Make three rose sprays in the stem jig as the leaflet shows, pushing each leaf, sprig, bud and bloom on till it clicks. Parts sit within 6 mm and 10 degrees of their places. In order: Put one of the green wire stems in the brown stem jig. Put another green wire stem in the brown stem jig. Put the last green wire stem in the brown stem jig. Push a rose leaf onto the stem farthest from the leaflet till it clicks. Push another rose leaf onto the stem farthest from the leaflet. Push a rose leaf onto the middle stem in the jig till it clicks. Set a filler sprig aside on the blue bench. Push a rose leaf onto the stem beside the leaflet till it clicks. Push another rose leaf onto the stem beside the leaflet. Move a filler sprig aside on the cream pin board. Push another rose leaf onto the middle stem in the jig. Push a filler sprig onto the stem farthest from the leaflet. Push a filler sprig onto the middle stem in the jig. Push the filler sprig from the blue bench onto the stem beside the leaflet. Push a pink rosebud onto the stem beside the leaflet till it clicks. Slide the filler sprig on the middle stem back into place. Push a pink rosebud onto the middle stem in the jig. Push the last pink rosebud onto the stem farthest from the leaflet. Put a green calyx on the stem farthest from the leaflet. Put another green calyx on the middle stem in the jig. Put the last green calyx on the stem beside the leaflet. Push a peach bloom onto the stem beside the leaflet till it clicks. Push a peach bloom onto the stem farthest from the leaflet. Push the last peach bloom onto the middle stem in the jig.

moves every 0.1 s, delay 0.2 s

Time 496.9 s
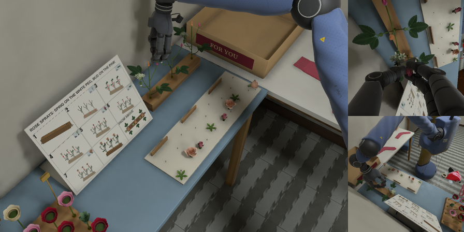C552 R482738508484596477546486412000t500490676i515509677m485506678e591640448

hold
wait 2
R502501499
R502504500
R503504501498500503500
R503502501496500504500
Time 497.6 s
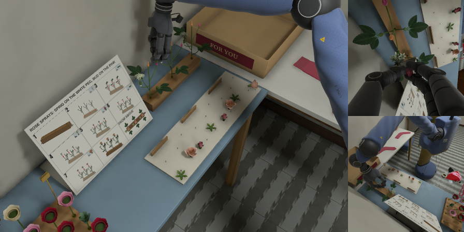C552 R482740509484596476546486412000t500490676i515509677m485506678e591641448

R502500502494500500500
R498500501493500494500
R495501499497499490500
R496501495507499490500t500502499i500498500m500498499
R500498493514499495500t500503499e484482475
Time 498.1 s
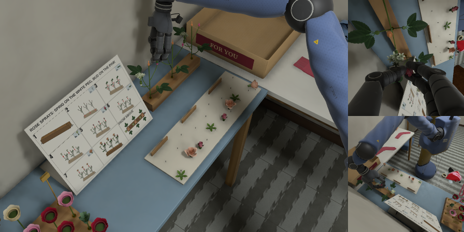C552 R481741509489594469546477414000t500491676i515508677m485506678e583646448

R505495492514499503500m500498499e514475486
R508496495511500509500e532478498
R507498499503500514500i500498499e540492514
R506500502495500515500m500498499e542508527
R504501505488500509500e523526533
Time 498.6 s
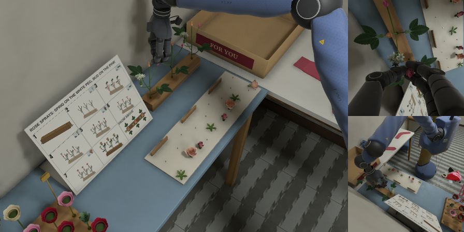C552 R483740508480597485547496412000t500492675i515507677m485506677e592633442

R501500506484500501500
R497499502492499495500
R497499497503500492500t500502499
R499497494507500494500t500501500i500499500
Rm500499500
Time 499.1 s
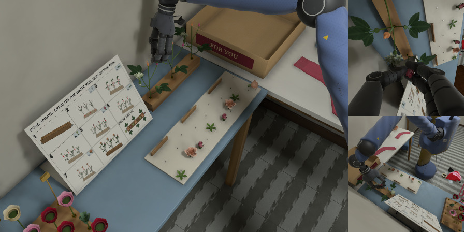C552 R482741508483595475546485413000t500492675i515507677m485506677e592639448

hold
hold
hold
Rm500498499
hold
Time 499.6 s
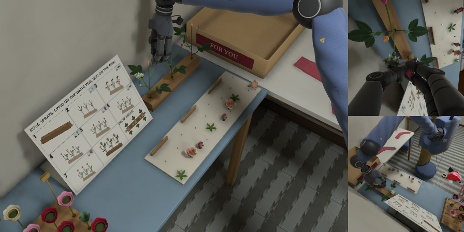C552 R482741509484596477547487412000t500492676i515507677m485506678e590638445

hold
hold
R501497499
R501496499
R501495499
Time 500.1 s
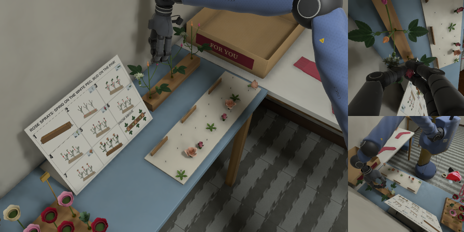C552 R482741508484596477547487412000t500492676i515507677m485506677e590638445

R502495499
hold
hold
hold
hold
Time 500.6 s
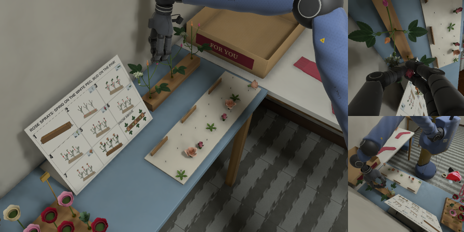C552 R482740508484596477546487412000t500492676i515507677m485506677e590637445

hold
R501499499
R501500499
R501502499
R502502500
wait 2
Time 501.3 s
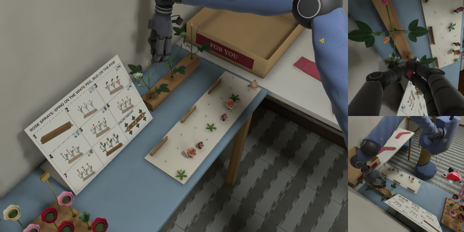C552 R482741509484596477547487412000t500492676i515507677m485506677e590638445

R501499499t500502499m500498499
Ri500498499m500497499
hold
Rt500497500i500503500m500503500
Rt500487501i500512501m500513501
Rt500481501i500517501m500519501
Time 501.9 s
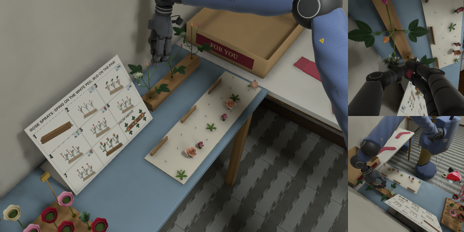C552 R482741508484596477547487412000t500492675i515507677m485506677e590638445

Rt500482502i500518501m500518501
Rt500486501i500514500m500515500
Rt500491500i500510500m500510499
Rt500497500m500507499
Rt500502500
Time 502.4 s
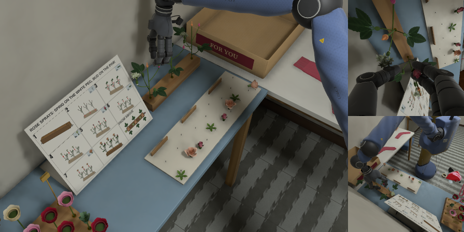C552 R482741509484596477547487412033t500471677i515527678m485527678e590638445

Rm500501500
Rt500503500i500499500m500499501
Ri500498500m500498501
Ri500497501m500497501
Ri500497500m500496500
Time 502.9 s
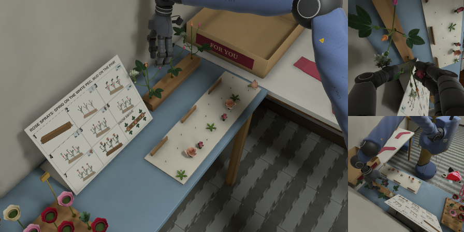C552 R482741508484596477546487412036t500472677i515530678m485531678e590638445

Ri500497500
R501497499i500497500m500497500
R501495499m500497500
R501493498501500499500i500498500
R500490498502500499500
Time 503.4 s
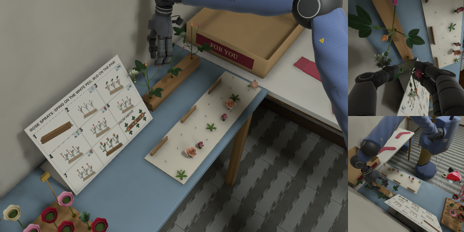C552 R482741508484596477547487412032t500472677i515527678m485527678e590638445

R500489498502500499500
R500490498
R501493499501500500500
R501494499501500500500m500501500
hold
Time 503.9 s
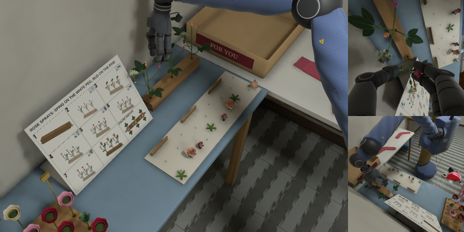C552 R482737508485597479546488412030t500472677i515526678m485525678e589635442

hold
hold
hold
hold
R501498498t500505500i500495500m500495500
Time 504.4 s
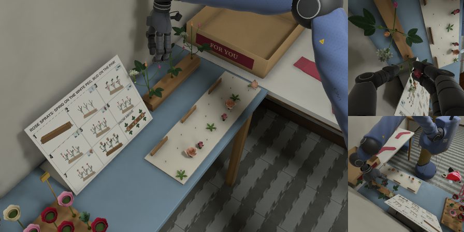C552 R482736508485597480546489412031t500473677i515525678m485526678e589635442

R500498497
R499498496t500505500i500495500m500495500
R498499496t500505500i500494500m500495500
R498499496t500505500i500495500m500495500
R499498497t500505500i500494500m500495500
Rt500505500i500494500m500495500
